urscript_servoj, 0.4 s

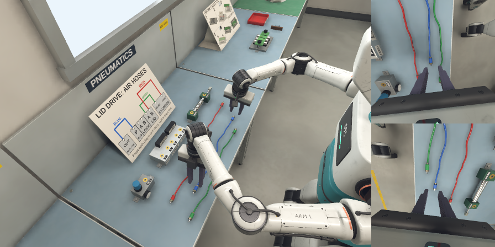R joints 82 31 -80 85 -109 104 -35, 538 -222 93, 8 -25 -97, 99 -6 9, 34. L joints 82 24 -78 68 -107 105 -47, 561 216 84, -5 20 -98, -100 -3 4, 34. Torso joints 348. Base. Camera 355 599 932, 34 -57 -75, -89 -44 -7
servoj([1.4351, 0.5474, -1.3993, 1.4919, -1.9111, 1.8110, -0.6079]) # right
rq_move(188) # right
servoj([1.4293, 0.4248, -1.3667, 1.1826, -1.8649, 1.8246, -0.8274]) # left
rq_move(187) # left
set_torso([0.348])
set_base([0.000, 0.000, 0.0000])

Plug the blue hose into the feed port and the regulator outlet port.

servoj([1.4684, 0.4323, -1.5458, 1.2699, -1.8989, 1.8060, -0.7104]) # right
servoj([1.4404, 0.3329, -1.4920, 1.1665, -1.9560, 1.8194, -0.7864]) # left
